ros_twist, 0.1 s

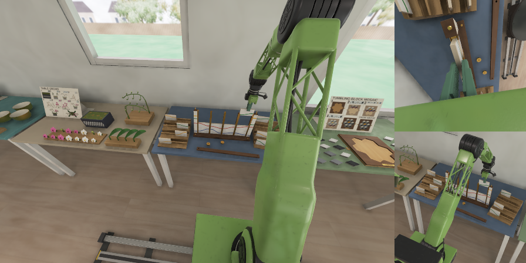R 860 -77 1021, -2 -1 -100, -100 0 2, 10. Base. Camera 21 204 1588, 71 8 -70, 11 -99 0

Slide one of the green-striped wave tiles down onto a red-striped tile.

twist: {linear: {x: -0.001, y: 0.001, z: -0.187}, angular: {x: 0.00, y: 0.00, z: 0.00}}
gripper: {position: 0.007}
cmd_vel: {linear: {x: 0.000, y: 0.000}, angular: {z: 0.00}}
